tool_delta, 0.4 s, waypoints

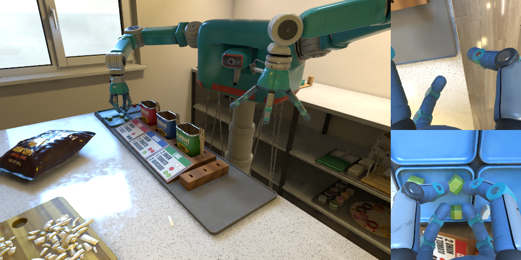R -329 395 1060, 0 100 -1, 99 0 -17, 26, tips 0 -20 123, 20 0 123, 0 20 123, -19 0 123. L 195 241 613, -4 100 1, 33 0 94, 40, tips 0 26 123, 95 0 110, 0 -26 123, -96 0 109. Base. Camera 449, 1 42 91, 100 -2 0

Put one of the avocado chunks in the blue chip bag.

R502499532500500500500t500499500i501500500m500500500r499500500 L500500500500500499501t500500500i502500498m500500500r500500501 B500500500
